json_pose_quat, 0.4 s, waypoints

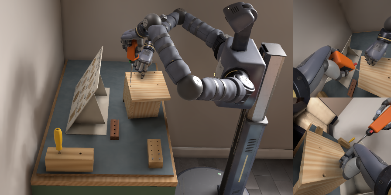R 490 -12 212, 18 29 -94, 21 92 33, 0, tips 21 44 80, 17 52 126, 7 43 74, -10 40 66, -22 39 59. L 543 95 403, 2 -16 -99, -80 59 -11, 36, tips 15 -20 124, 23 -71 125, 5 -70 125, -10 -43 56, -22 -42 51. Base. Camera 466 1508 1093, 0 -83 -55, -100 -5 8
{"right": {"position": [0.490, -0.012, 0.212], "rotation": [0.073, 0.120, 0.977, 0.157], "gripper": 0.000, "thumb": [0.021, 0.044, 0.080], "index": [0.017, 0.052, 0.126], "middle": [0.007, 0.043, 0.074], "ring": [-0.010, 0.040, 0.066], "little": [-0.022, 0.039, 0.059]}, "left": {"position": [0.543, 0.095, 0.403], "rotation": [0.029, 0.445, -0.892, 0.076], "gripper": 0.036, "thumb": [0.015, -0.020, 0.124], "index": [0.023, -0.071, 0.125], "middle": [0.005, -0.070, 0.125], "ring": [-0.010, -0.043, 0.056], "little": [-0.022, -0.042, 0.051]}, "base": [0.000, 0.000, 0.000]}

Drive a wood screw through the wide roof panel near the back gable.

{"right": {"position": [0.491, -0.012, 0.202], "rotation": [0.070, 0.121, 0.979, 0.150], "thumb": [0.021, 0.045, 0.080], "index": [0.015, 0.052, 0.125]}, "left": {"position": [0.544, 0.095, 0.394], "rotation": [0.029, 0.448, -0.890, 0.080], "gripper": 0.021, "thumb": [0.018, -0.054, 0.113], "index": [0.022, -0.054, 0.121], "middle": [0.005, -0.055, 0.120], "little": [-0.021, -0.041, 0.052]}}
